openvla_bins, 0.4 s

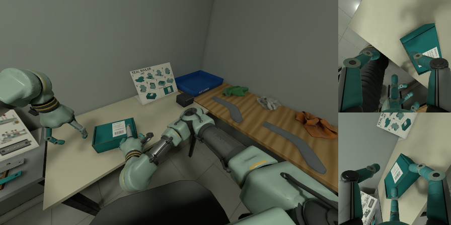R -184 104 548, -35 -39 85, 10 89 44, 74, tips 0 -45 147, 39 22 146, -39 22 147. L -405 92 481, -2 73 68, -36 -64 68, 74, tips 0 45 147, 39 -23 146, -39 -22 147. Base. Camera 1414, 0 -76 -65

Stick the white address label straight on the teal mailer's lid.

done
